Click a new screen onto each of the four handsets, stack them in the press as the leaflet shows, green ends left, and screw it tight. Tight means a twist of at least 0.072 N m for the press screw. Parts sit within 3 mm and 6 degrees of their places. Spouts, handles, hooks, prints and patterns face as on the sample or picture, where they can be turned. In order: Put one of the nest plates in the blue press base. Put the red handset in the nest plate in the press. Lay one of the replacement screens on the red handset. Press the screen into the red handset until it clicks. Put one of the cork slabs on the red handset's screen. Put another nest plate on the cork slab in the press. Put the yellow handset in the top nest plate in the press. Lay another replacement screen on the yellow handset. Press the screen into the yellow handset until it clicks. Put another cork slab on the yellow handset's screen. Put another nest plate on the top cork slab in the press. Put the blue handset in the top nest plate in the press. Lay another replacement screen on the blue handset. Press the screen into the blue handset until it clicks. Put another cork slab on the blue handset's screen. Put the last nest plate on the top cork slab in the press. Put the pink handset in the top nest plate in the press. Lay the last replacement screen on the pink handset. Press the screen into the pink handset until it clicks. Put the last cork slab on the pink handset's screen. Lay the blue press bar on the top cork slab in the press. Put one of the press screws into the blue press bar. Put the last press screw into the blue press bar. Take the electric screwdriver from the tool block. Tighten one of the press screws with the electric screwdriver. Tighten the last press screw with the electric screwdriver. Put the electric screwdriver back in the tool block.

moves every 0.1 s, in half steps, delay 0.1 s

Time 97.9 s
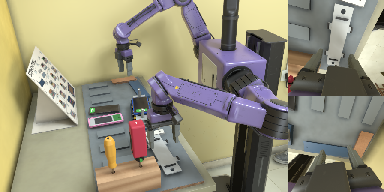C526 R463639598500600499441501581066e537549610 L505646447500600500596500529078e577601406

R467552631502550502500
R475542597502538502500
R484528563502524502500
R491516532
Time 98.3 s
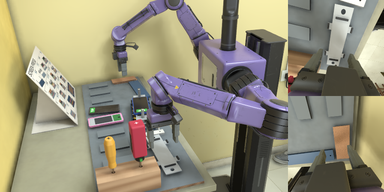C526 R457648621500600499468501595066e530554616 L505646447500600500596500529078e577601406

hold
hold
hold
R500518500
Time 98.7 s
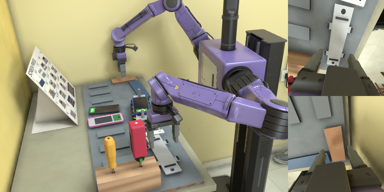C526 R455650624500600500472500596066e529555617 L505646447500600500596500529078e577601406

R500536500500502500500
R500548500
R500548500
R500538500
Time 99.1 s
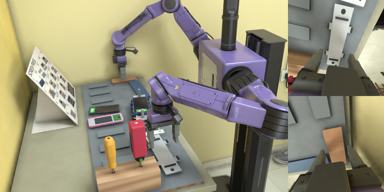C526 R455656625500600500473500596066e527556617 L505646447500600500596500529078e577601406

R502528500
hold
hold
R500502500
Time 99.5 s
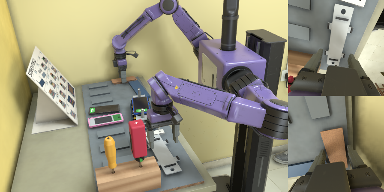C526 R455660624500600500473500596066e525558617 L505646447500600500596500529078e577601406

hold
hold
R500500500500500500486
hold
hold
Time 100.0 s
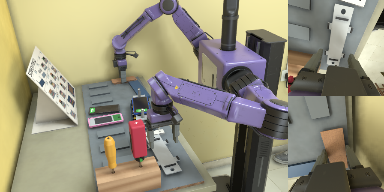C526 R455660624500600500473500596055e524558617 L505646447500600500596500529078e577601406

hold
R500490500500500500496
R500476500
R501444496500498500500
R504406485500494500500
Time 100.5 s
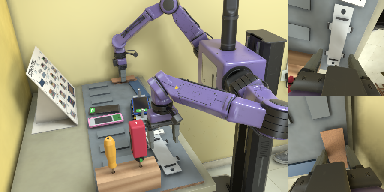C526 R455658624500600500473500596055e525558617 L505646447500600500596500529078e577601406

R510384460500484500500
R520380426500472500500
R529402392500458500500
R535436367500448498500
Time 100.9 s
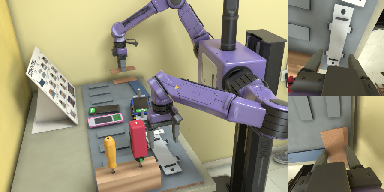C526 R457640617499600500463500593055e533552615 L505646447500600500596500529078e577601406

R538468350500442498500
R540488346500442498500
R541496343500440500500
R541500341500440500500
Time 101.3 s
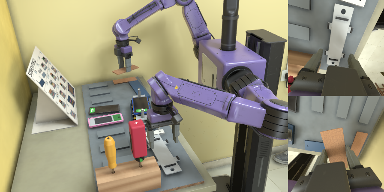C526 R464634593500600501436499577055e540547608 L505646447500600500596500529078e577601406

R543502341498440498500
R541502341498440498500
R541502341498438498500
R541502341498438500500
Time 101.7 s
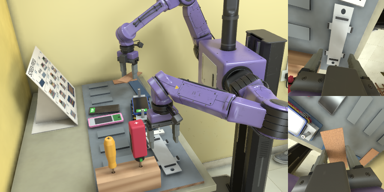C526 R471634567500600501414499550055e541546601 L505646447500600500596500529078e577601406

R541502341498438500500
R541502341498440500500
R540502346500442498500
R537504356498446498500
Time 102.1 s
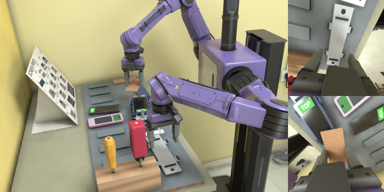C526 R478634541499600501402499518055e539548592 L505646447500600500596500529078e577601406

R531514381498454498500
R523534417498468500500
R515548453498482500500
R507552479
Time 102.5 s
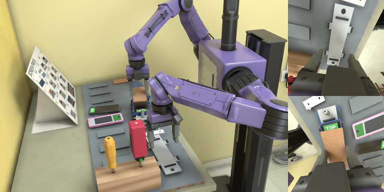C526 R484637523500600501400500493055e535551583 L505646447500600500596500529078e577601406

R503542491
R500524498
hold
hold
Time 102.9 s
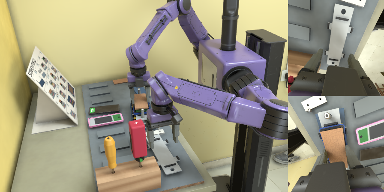C526 R484643521500600500400500491055e533553580 L505646447500600500596500529078e577601406

hold
R500508502 L500514500500498500500
R500514500 L500528500
R500516500 L502548500
R500514500 L502558500
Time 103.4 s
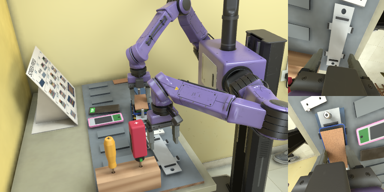C526 R484644521500600500400500491055e532553580 L505648447500600500595500530078e577601406

L502556500
L500544500
R500502500 L500532500
L500522500
